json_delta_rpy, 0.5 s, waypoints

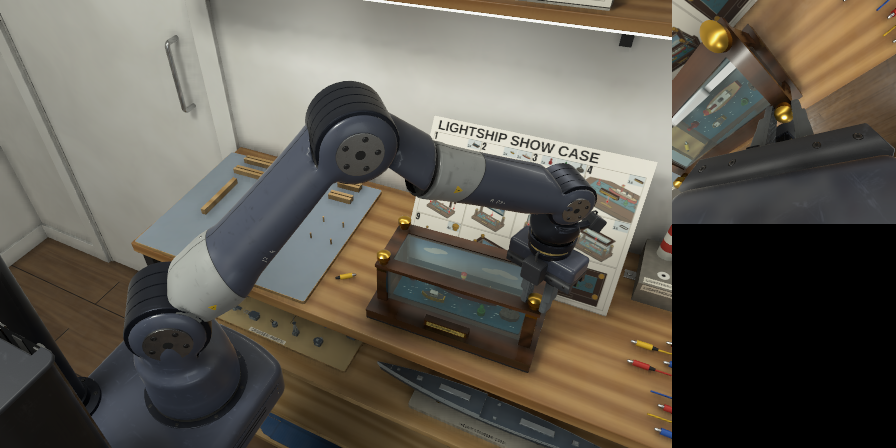R 428 -440 143, 0 0 -100, -34 -94 0, 24. Base. Camera -259 -485 877, 64 40 -66, 48 -88 -6

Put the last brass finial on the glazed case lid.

{"arm": {"position": {"x": -1.3, "y": -0.1, "z": -0.9}, "rotation": {"roll": 0.4, "pitch": 0.2, "yaw": -66.3}, "grip": 0.00}, "base": {"forward": 0.0, "left": 0.2, "turn_left": 0.0}}
